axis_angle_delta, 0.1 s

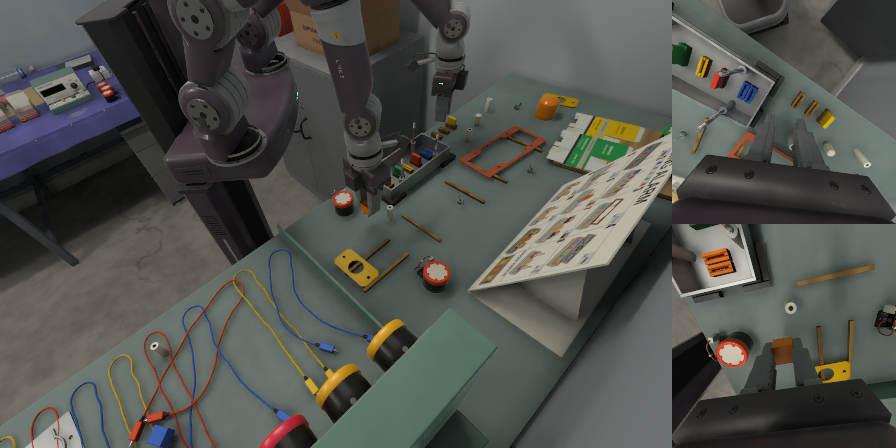R 331 -239 76, 0 -1 -100, 67 -75 0, 26. L 539 64 101, 0 1 -100, 42 91 1, 27. Base. Camera 351 -757 618, -13 64 -75, 99 4 -13

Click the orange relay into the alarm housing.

right position: 1.3 3.5 1.6; rotation: 0.02 0.00 1.00 23.7; gripper: 0.0
left position: 0.0 0.0 0.0
base: 0.0 0.0 0.0
